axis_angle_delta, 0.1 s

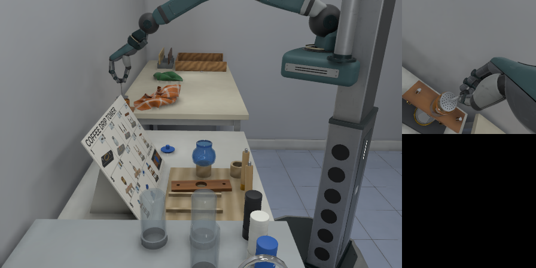R 675 445 287, 0 0 -100, 82 57 0, 5, tips 15 36 124, 25 56 125, 7 56 125. Base. Camera -341 1360 600, 53 -76 -37, -82 -58 2

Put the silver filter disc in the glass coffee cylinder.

position: 0.1 0.0 -1.3; rotation: 0.12 -0.92 -0.38 0.1; gripper: 0.0; thumb: 0.1 1.1 -0.3; index: -0.1 -0.6 -0.2; middle: 0.0 -0.6 -0.2
base: 0.0 0.0 0.0
